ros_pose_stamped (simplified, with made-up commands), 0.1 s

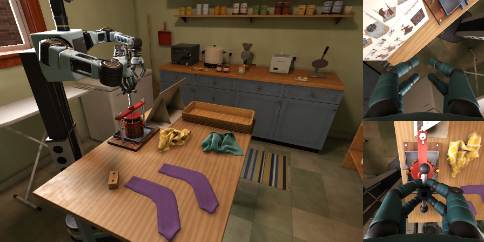R 344 -26 328, 5 1 -100, 85 -53 4, 3, tips 19 -8 131, 19 12 131, -19 11 130, -19 -9 131. L 388 285 330, 0 0 -100, -96 -29 0, 17, tips 19 17 131, 19 -17 131, -19 -17 131, -19 17 131. Base. Camera 500 -1208 725, 12 88 -47, 99 -14 0
right_pose: {position: {x: 0.3439, y: -0.0263, z: 0.3277}, orientation: {x: 0.873, y: 0.487, z: 0.024, w: 0.008}}
right_gripper: {position: 0.0035}
right_thumb: {thumb_x: 0.0186, thumb_y: -0.0080, thumb_z: 0.1306}
right_index: {index_x: 0.0186, index_y: 0.0117, index_z: 0.1305}
right_middle: {middle_x: -0.0186, middle_y: 0.0111, middle_z: 0.1304}
right_ring: {ring_x: -0.0186, ring_y: -0.0086, ring_z: 0.1306}
left_pose: {position: {x: 0.3885, y: 0.2847, z: 0.3301}, orientation: {x: 0.803, y: -0.596, z: -0.001, w: 0.001}}
left_gripper: {position: 0.0171}
left_thumb: {thumb_x: 0.0188, thumb_y: 0.0168, thumb_z: 0.1311}
left_index: {index_x: 0.0186, index_y: -0.0166, index_z: 0.1311}
left_middle: {middle_x: -0.0186, middle_y: -0.0166, middle_z: 0.1308}
left_ring: {ring_x: -0.0186, ring_y: 0.0167, ring_z: 0.1313}
base: {forward: 0.0000, left: 0.0000, turn_left: 0.000}

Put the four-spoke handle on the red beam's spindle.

right_pose: {position: {x: 0.3441, y: -0.0258, z: 0.3261}, orientation: {x: 0.873, y: 0.486, z: 0.024, w: 0.008}}
right_gripper: {position: 0.0053}
right_thumb: {thumb_x: 0.0185, thumb_y: -0.0100, thumb_z: 0.1306}
right_index: {index_x: 0.0186, index_y: 0.0138, index_z: 0.1306}
right_middle: {middle_x: -0.0186, middle_y: 0.0132, middle_z: 0.1304}
right_ring: {ring_x: -0.0186, ring_y: -0.0106, ring_z: 0.1305}
left_pose: {position: {x: 0.3885, y: 0.2850, z: 0.3300}, orientation: {x: 0.803, y: -0.596, z: -0.001, w: 0.001}}
left_gripper: {position: 0.0177}
left_thumb: {thumb_x: 0.0188, thumb_y: 0.0164, thumb_z: 0.1309}
left_middle: {middle_x: -0.0186, middle_y: -0.0158, middle_z: 0.1309}
left_ring: {ring_x: -0.0186, ring_y: 0.0166, ring_z: 0.1312}
base: {forward: 0.0000, left: 0.0003, turn_left: 0.000}
